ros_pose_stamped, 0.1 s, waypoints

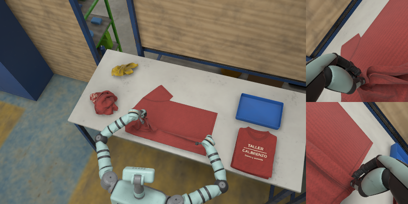R 639 -301 897, -9 0 -100, 100 0 -9, 0, tips 14 42 101, 18 48 106, 3 43 104. L 665 217 961, -5 1 -100, -99 15 5, 0, tips 17 -41 102, 19 -51 106, 5 -43 103. Base. Camera -181 -360 2877, 45 25 -86, 34 -94 -9
right_pose: {position: {x: 0.6386, y: -0.3008, z: 0.8966}, orientation: {x: -0.708, y: -0.705, z: 0.031, w: 0.031}}
right_gripper: {position: 0.0000}
right_thumb: {thumb_x: 0.0137, thumb_y: 0.0417, thumb_z: 0.1007}
right_index: {index_x: 0.0184, index_y: 0.0480, index_z: 0.1056}
right_middle: {middle_x: 0.0026, middle_y: 0.0433, middle_z: 0.1036}
left_pose: {position: {x: 0.6648, y: 0.2165, z: 0.9607}, orientation: {x: 0.652, y: -0.758, z: -0.021, w: 0.018}}
left_gripper: {position: 0.0000}
left_thumb: {thumb_x: 0.0167, thumb_y: -0.0406, thumb_z: 0.1017}
left_index: {index_x: 0.0191, index_y: -0.0507, index_z: 0.1060}
left_middle: {middle_x: 0.0046, middle_y: -0.0428, middle_z: 0.1031}
base: {forward: 0.0000, left: 0.0000, turn_left: 0.000}

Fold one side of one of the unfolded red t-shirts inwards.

right_pose: {position: {x: 0.6427, y: -0.3011, z: 0.8862}, orientation: {x: -0.707, y: -0.705, z: 0.037, w: 0.035}}
right_thumb: {thumb_x: 0.0179, thumb_y: 0.0684, thumb_z: 0.0818}
right_index: {index_x: 0.0158, index_y: 0.0215, index_z: 0.0905}
right_middle: {middle_x: 0.0041, middle_y: 0.0335, middle_z: 0.0978}
left_pose: {position: {x: 0.6956, y: 0.2158, z: 0.9307}, orientation: {x: 0.661, y: -0.749, z: -0.031, w: 0.029}}
left_thumb: {thumb_x: 0.0190, thumb_y: -0.0691, thumb_z: 0.0824}
left_index: {index_x: 0.0159, index_y: -0.0221, index_z: 0.0905}
left_middle: {middle_x: 0.0043, middle_y: -0.0344, middle_z: 0.0979}
base: {forward: -0.0001, left: 0.0000, turn_left: 0.000}
